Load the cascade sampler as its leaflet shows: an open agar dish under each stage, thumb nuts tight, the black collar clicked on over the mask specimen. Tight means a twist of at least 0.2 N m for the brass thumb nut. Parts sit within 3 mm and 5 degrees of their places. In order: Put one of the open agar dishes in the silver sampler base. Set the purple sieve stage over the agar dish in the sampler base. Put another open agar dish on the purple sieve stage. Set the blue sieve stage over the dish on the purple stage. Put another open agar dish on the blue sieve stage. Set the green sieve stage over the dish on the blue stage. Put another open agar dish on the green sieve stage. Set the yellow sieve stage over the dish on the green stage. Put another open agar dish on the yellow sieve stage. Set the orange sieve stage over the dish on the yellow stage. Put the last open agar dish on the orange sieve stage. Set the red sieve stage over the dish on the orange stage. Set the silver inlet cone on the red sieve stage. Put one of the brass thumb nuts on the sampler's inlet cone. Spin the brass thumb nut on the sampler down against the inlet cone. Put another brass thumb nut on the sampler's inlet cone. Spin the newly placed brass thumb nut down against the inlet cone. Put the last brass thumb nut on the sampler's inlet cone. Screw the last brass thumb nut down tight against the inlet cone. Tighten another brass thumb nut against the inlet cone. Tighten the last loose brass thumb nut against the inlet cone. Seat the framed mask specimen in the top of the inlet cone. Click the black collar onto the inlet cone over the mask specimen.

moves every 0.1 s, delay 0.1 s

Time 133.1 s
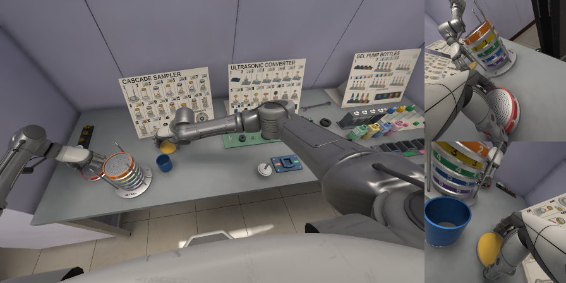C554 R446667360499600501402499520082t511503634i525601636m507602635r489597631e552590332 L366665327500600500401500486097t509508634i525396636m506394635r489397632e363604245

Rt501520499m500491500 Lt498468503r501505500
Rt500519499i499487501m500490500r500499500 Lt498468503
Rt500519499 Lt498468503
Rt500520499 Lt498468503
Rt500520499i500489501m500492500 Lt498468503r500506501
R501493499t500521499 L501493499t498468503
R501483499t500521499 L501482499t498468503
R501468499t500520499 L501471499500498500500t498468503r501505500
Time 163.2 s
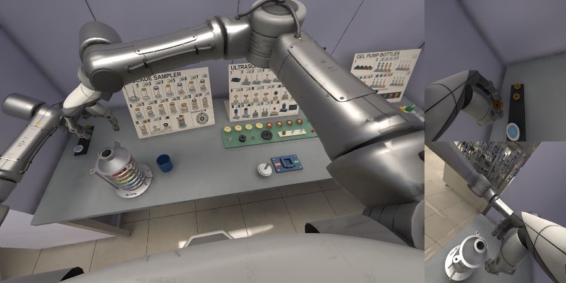C554 R422588322500600500402500478057t513514634i525588636m507588635r489544571e533534338 L333636365499600500571501429017t516467634i526433635m507433635r489454561e365597260

R549504526499509500500 L514464463500518499500t502492498i499504499m500504499
R549509525500510499500 L516470457499518499500t501494499i499503499m500503499
R548511524500510499500 L517474454499518499500t501496499r500501502
R547510523500510499500e544505500 L517476453499518499500t501497499i499502499m500502499r500501503
R547510524500510499500e543502497 L517477453499517499500t501497499r500501504
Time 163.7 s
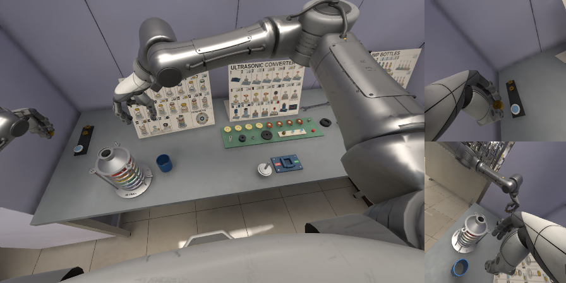C554 R445590335499600500400499494057t513514634i525588636m507588635r489544571e559535341 L340621346499600500547501412018t516467635i526433635m507433635r489454561e353588236

R548510525500510499500 L517477454499517499500i500501500r500501504
R548511525500509500500 L518477454499518499500t502494499i500502500
R548509525500509500500 L518476454499518499500t502491498i499504499m500504499r500501500
R548510524500510499500 L518478454499517499500r500499497
R547510524500510499500 L515480458499516499500t502494499i499504499
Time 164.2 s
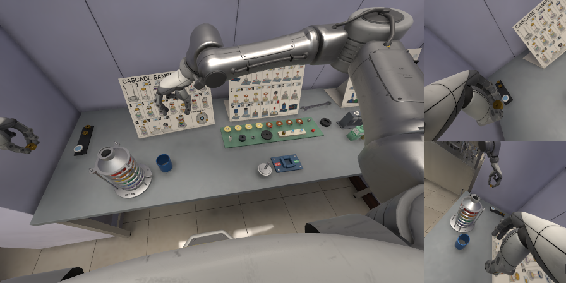C554 R472596350499600500401499514057t513514634i525588636m507588635r489544571e583538338 L349608320498600501514501401018t516467634i525433636m507433635r489456565e349574209

R546509524500510499500e534501487 L512484468499512499500t502495499i500503499m500503499
R547509525500510499500e534499485 L508489479499508499500t501496499i500502499r500500501
R547510526500510500500e532500484 L504495490499504499500t502497499m500502499r500501502
R543510523501508500500 Lt501497499r500501503
R533506517501506499500 Lt502496499
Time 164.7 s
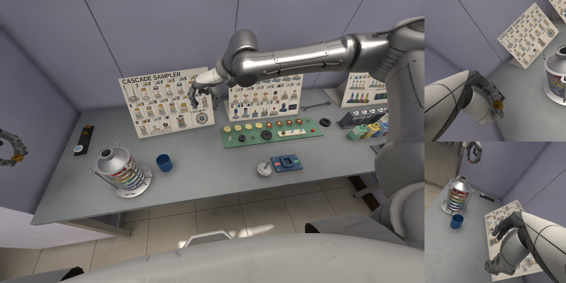C554 R497602363499600500405499532057t513514634i525588636m507588635r489544571e603539330 L353603308499600501498501400018t516468634i526433635m507433635r489455565e351571196

R522503510500505499500 Lt502493499m500503499
R510501504 Lt502492498i499503499m500504498r500500499
R503500500 Lt502492498r500499497
Lt502493498
Li499504499
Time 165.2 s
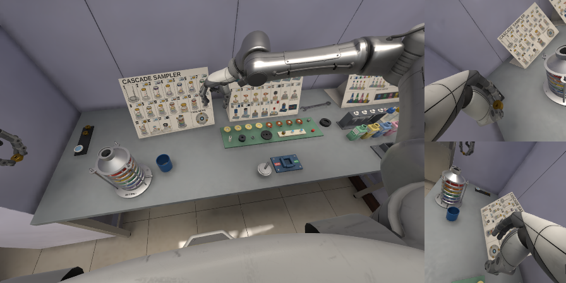C554 R504603367500600500407500537057t513514634i525588636m507588635r489544571e609540326 L353603308499600500498500400018t516467634i526433635m507433635r489455564e350571196

L502498499t502492498r500500499
Lt502491498i499505499m500505498r500499498
B494496500
Lr500499498 B483488499
Li499504499 B470479498
R506496494501500501500 Lt502492498m500504499 B462473498
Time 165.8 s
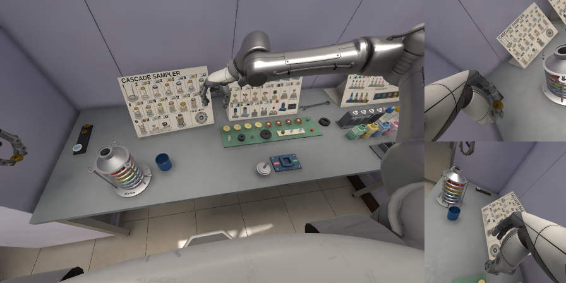C554 R505604366501600499407501537057t513514634i525588636m507588635r489544571e611539324 L354604307500600500498500400017t516467634i525433635m507433635r489453561e352570194

R506497495 Lt502493499 B460472498
Lt502493499r500501501 B464475498
Lt502494499i500503499m500503499 B475483499
Lt502495499r500501502 B489492500
Lt502495499i500502500r500501503
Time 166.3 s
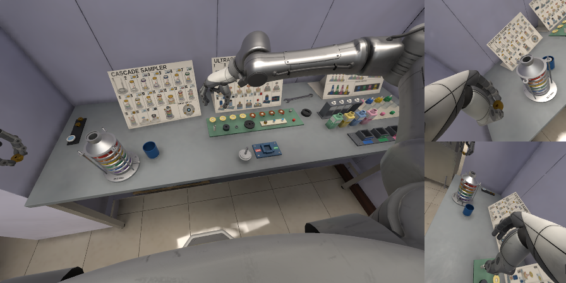C554 R504603368499600501407499537057t513514634i525588636m507588635r489544571e607540329 L352602309499600501498501400018t516467635i525433635m507433635r489454561e348571199

Lt502496499m500502499
Lt502497499r500501503
Lt501497499i499502499
Lt501497499i499501499m500502499r500501503
Lt501497499
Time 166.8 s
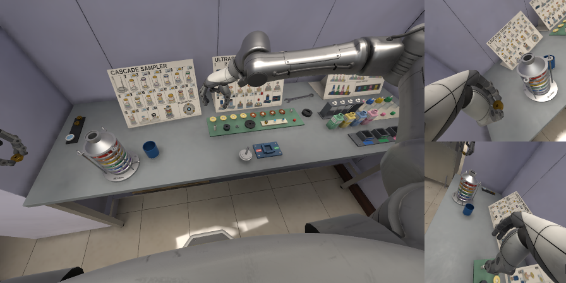C554 R504603367500600500407500537057t513514634i525588636m507588635r489544571e610539326 L353603308500600500498500400019t515468634i526433636m507433635r489456565e351571196

Lt501495499i500502499
Lt502492498i500503499m500503499r500500499
Lt502490498i499505499m500505498r500499497
Lt502490498
L508497500500502500500r500499497
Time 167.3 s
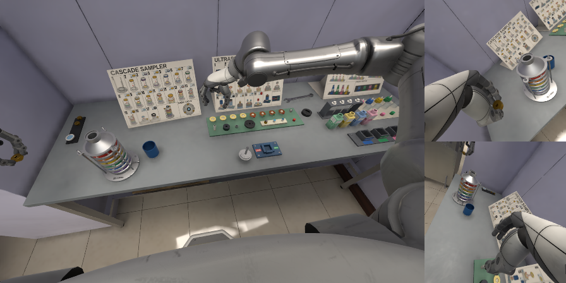C554 R504604367500600500407500537057t513514634i525588636m507588635r489544571e610540326 L353603308500600500498500400018t516467634i526433635m507433635r489456566e351571196

L518496505500507500500t502492498r500499497
L530494511500512500500t502493499i499504499m500504499
L541493516500516500500t502495499i500503499m500503499
L547492517500518500500r500500501
L549491517501519500500t502495499
